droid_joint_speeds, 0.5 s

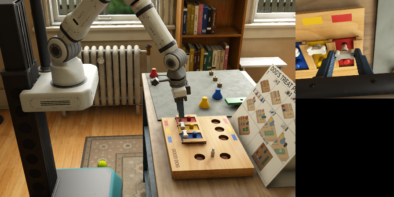R joints 27 37 107 7 30 -36, 524 -235 91, 13 1 -99, -4 100 1, 38. Torso joints 497. Base. Camera 364 -1428 751, 2 89 -45, 100 -2 0

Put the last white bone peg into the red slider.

[0.00, 0.02, 0.00, 0.00, -0.01, 0.00, 1.00, 0.000, 0.000, 0.000, 0.000]
